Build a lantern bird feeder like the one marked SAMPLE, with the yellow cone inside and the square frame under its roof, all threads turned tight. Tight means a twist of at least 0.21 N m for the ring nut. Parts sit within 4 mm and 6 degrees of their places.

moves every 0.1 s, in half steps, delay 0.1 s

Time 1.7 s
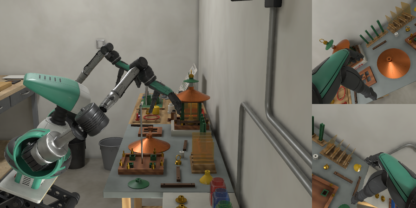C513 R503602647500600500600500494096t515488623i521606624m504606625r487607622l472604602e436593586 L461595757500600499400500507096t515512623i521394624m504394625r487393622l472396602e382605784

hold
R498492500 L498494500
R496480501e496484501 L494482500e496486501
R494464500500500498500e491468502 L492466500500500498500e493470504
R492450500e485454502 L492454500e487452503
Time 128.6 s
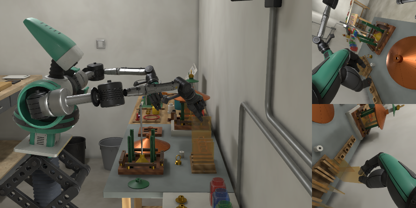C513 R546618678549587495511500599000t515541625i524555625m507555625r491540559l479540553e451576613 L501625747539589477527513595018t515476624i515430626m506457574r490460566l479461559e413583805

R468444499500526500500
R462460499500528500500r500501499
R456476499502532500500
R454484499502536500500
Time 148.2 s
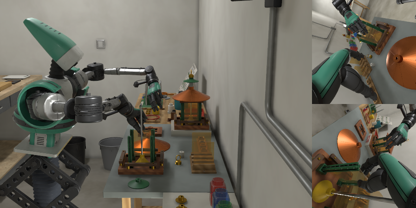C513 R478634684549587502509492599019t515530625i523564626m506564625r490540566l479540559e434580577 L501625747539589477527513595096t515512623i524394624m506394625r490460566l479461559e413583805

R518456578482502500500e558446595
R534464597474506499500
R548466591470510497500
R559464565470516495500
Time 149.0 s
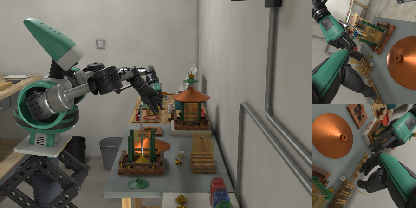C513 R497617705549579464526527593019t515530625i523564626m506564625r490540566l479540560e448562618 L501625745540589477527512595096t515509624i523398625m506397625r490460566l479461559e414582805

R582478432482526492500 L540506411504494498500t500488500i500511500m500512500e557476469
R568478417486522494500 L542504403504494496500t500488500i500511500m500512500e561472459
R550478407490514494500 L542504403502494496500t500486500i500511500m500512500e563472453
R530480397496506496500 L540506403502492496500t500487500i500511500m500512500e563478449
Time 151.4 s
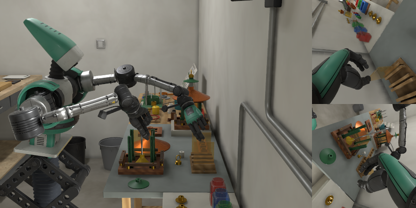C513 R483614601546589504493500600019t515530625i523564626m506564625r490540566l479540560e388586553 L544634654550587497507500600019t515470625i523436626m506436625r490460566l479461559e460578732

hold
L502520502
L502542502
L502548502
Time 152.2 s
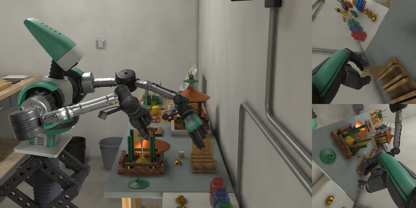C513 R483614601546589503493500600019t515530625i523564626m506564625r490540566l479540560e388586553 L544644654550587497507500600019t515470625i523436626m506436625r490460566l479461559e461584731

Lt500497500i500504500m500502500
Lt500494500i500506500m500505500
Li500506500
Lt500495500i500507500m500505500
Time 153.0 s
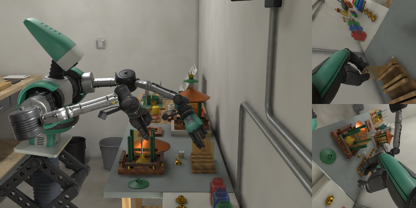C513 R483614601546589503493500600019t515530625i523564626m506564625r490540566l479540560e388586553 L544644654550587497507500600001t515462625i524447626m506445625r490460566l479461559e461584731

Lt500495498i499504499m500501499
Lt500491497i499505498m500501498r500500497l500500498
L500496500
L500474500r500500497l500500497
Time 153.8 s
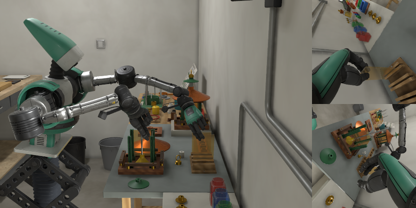C513 R483614601546589504493500600019t515530625i523564626m506564625r490540566l479540560e388586553 L544632654550586497507500600000t515461624i524448626m506445625r490460561l479460555e461580732

L482426502i499504499m500503499r500499498l500500498
L472428501
L460432503
L450438505i499505498r499499499l500499499
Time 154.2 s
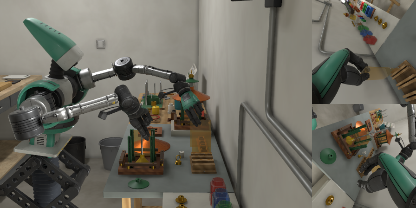C513 R483614601546589504493500600019t515530625i523564626m506564625r490540566l479540560e388586553 L539617654550586497507500600000t515461625i524448626m506445625r491459559l479460553e459569735

L438446507498500500500e475440543
L422454506e467436549
L408460508498500502500e461438551
L402468508498500502500e457440547
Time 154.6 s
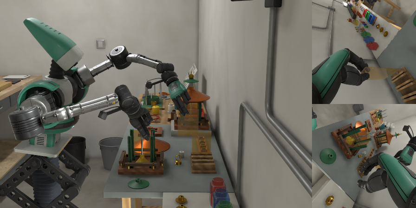C513 R483614601546589504493500600019t515530625i523564626m506564625r490540566l479540560e388586553 L524605655550586496506501600000t515461625i524448626m506445625r490458558l479459552e453556745

L400476508498500502500e453444543
L398476508496500502500e449444537
L398480510e445448533
L400476508498500502500e447458533
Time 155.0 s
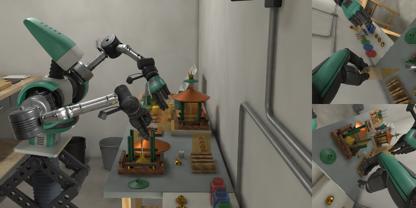C513 R483614601546589504493500600019t515530625i523564626m506564625r490540566l479540560e388586553 L502600657550586493506504600000t515461625i524448626m506445625r490458558l479459552e443543755

L400480508498500502500e457476537
L402490508498500502500e469490541
L410506508498500500500e479500536
L440528507e497510524
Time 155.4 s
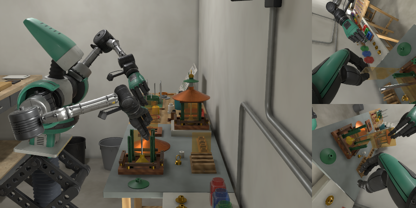C513 R483614601546589504493500600019t515530625i523564626m506564625r490540566l479540560e388586553 L481597658549587492506506600000t515461625i524448626m506445625r490458558l479459552e432537762

L472542501e516518510
L492532500
L498512500500500502500
L500500500
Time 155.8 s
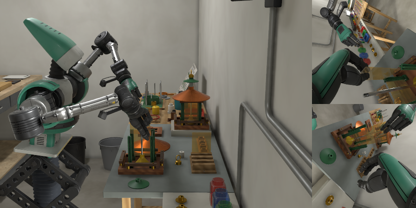C513 R483614601546589503493500600019t515530625i523564626m506564625r490540566l479540560e388586553 L475603659549587491506507600000t515461625i524448626m506445625r490458558l479459552e433539765

hold
hold
L500500500498498500500e502502502
L500500500498496500500e502504502
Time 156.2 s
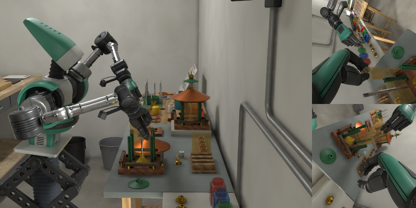C513 R483614601546589503493500600019t515530625i523564626m506564625r490540566l479540560e388586553 L475603659549587491506507600000t515461625i524448626m506445625r490458558l479459552e433539765

L500500500498496498500e502504502
L500500500498494498500e504504502
L500498500498494498500e504504502
L500500502498496498500e504506504
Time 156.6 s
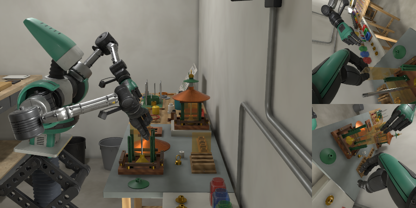C513 R483614601546589503493500600019t515530625i523564626m506564625r490540566l479540560e388586553 L475603659550586492502508600000t515461625i524448626m506445625r490458558l479459552e434540766

L500502502498496500500e504508504
L500500500498494500500e504506502
L500500500498494498500e502502500
L498498500498494498500
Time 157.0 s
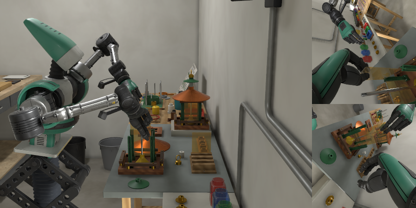C513 R483614601546589503493500600019t515530625i523564626m506564625r490540566l479540560e388586553 L475604659551586492498510600000t515461625i524448626m506445625r490458558l479459552e435541766

Lt503492497m500504498r500499499
hold
hold
hold
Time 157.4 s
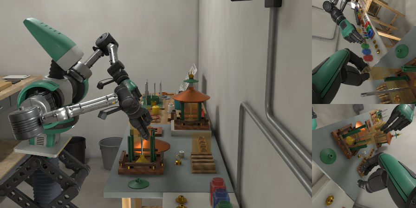C513 R483614601546589503493500600019t515530625i523564626m506564625r490540566l479540560e388586553 L475604659552585493496510599000t516461624i524448626m506446625r490458557l479459552e435541766

L500500502500502500500
L500502502500506500500
L500506502
L500508502500502502500
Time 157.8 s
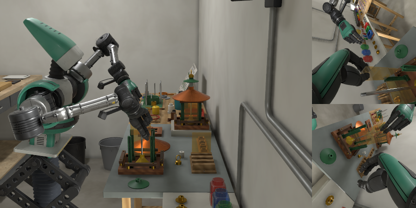C513 R483614601546589503493500600019t515530625i523564626m506564625r490540566l479540560e388586553 L475604659552585492499510599000t516461624i524448626m506446625r490458557l479459552e435541767

L500512500500502502500
L500512500
L498508500
hold
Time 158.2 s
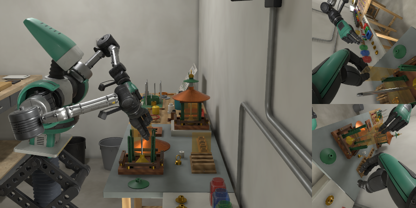C513 R483614601546589503493500600019t515530625i523564626m506564625r490540566l479540560e388586553 L475607659551586491500510599000t516461624i524448626m506446625r490458557l479459552e436543767

hold
hold
L500490500
L500480500
L500484500
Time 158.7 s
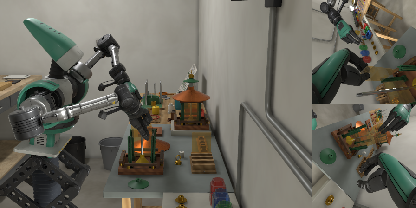C513 R483614601546589503493500600019t515530625i523564626m506564625r490540566l479540560e388586553 L475606659551586491500510599000t516461624i524448626m506446625r490458557l479459552e436542767

hold
L500498500
hold
hold
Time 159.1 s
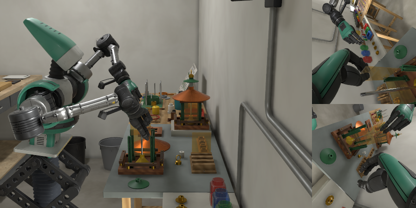C513 R483614601546589503493500600019t515530625i523564626m506564625r490540566l479540560e388586553 L475604659551586491500510599000t516461624i524448626m506446625r490458557l479459552e435542767

hold
L500498500502502500500
L500500500502504502500
L500504500
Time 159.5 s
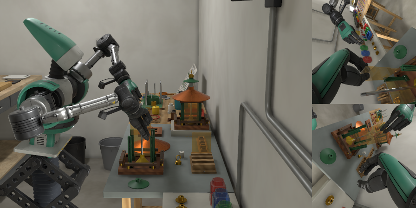C513 R483614601546589503493500600019t515530625i523564626m506564625r490540566l479540560e388586553 L475604659550586491501509600000t516461624i524448626m506446625r490458557l479459552e436542767

L500506502t501492498i498506498m500502499
L500510502
L500512500
hold
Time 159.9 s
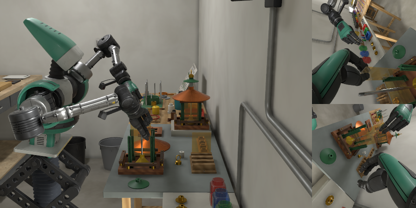C513 R483614601546589503493500600019t515530625i523564626m506564625r490540566l479540560e388586553 L475606659550586491501509600000t515461625i524448626m507446625r490458557l479459552e436543768

L498502500
hold
hold
hold
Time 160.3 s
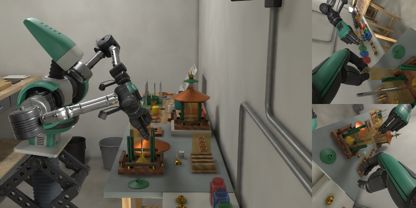C513 R483614601546589503493500600019t515530625i523564626m506564625r490540566l479540560e388586553 L474607659550586491501509600000t515461625i524448626m507446625r490458557l479459552e437543767

hold
L500520500e502498494
L500540500498496502500e508502488
L500552500498494502500
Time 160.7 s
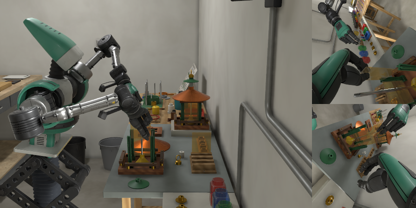C513 R483614601546589503493500600019t515530625i523564626m506564625r490540566l479540560e388586553 L475610659550586491501510600000t515461625i524448626m507446625r490458557l479459552e437543767

L500556500498496500500
L500558500498496500500
L500558500
L500558500
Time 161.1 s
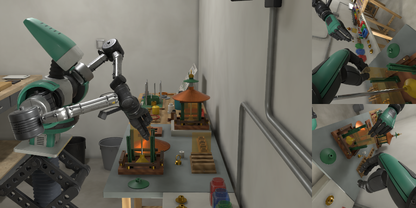C513 R483614601546589503493500600019t515530625i523564626m506564625r490540566l479540560e388586553 L474622659549587492497511599000t515461625i524448626m507446625r490458557l479459552e442549765

L498556500
L498552500
L500544500
L500532500
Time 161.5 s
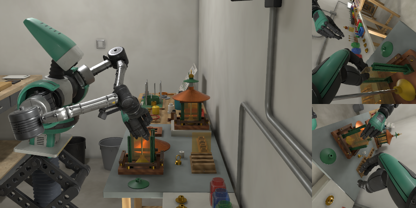C513 R483614601546589503493500600019t515530625i523564626m506564625r490540566l479540560e388586553 L474635659549587492497511599000t515461625i524448626m507446625r490458557l479459552e449559765

L500520500t502494498i499504498e506510494
Lt501498500i500501500m500501500e502502498
Lt500501500i500499500m500499500
Lt500501500i500499500m500498500
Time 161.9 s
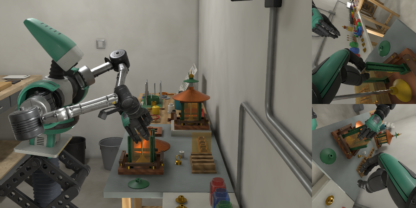C513 R483614601546589503493500600019t515530625i523564626m506564625r490540566l479540560e388586553 L474638659549587492498511599001t515462625i524448626m507445625r490458557l479459552e451562764

Lt500502500i500498500m500498500
Lt500502500i500497500m500497500
Lt500505500i500493500m500495500r500501501l500500501
Lt500507500i500490500m500493500r500500502l500500503
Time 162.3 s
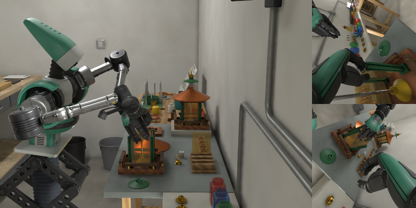C513 R483614601546589503493500600019t515530625i523564626m506564625r490540566l479540560e388586553 L474638659549587492498511599006t515464625i524445626m507442625r490458557l479459552e451563764

Lr500502506l500501503
Ll500500503
Lr500500504l500500502
Li500500499r500500502l500500502
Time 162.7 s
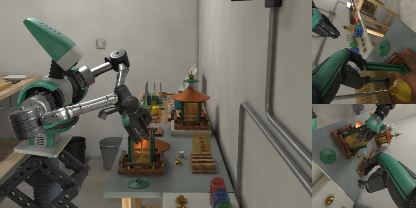C513 R483614601546589503493500600019t515530625i523564626m506564625r490540566l479540560e388586553 L474638659549587492498511599019t515470625i524436626m507436625r490460563l478459556e451562764

L498496502r500500502
L498474502r500500502l500500501
L500446498r500500502l500500501
L504424484500500498500e470432485
